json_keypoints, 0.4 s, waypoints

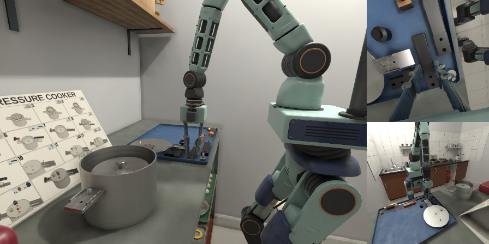R 385 -4 834, 0 0 -100, -100 3 0, 29. Base. Camera 235 719 1124, 25 -94 -23, -97 -26 2
{"arm": {"points": [384.9, -4.5, 953.6, 409.8, -5.0, 833.6, 360.6, -3.6, 833.5]}, "base": [0.0, 0.0, 0.000]}

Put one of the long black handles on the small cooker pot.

{"arm": {"points": [397.8, 9.6, 999.7, 408.3, 9.1, 879.8, 387.8, 9.6, 879.7]}}
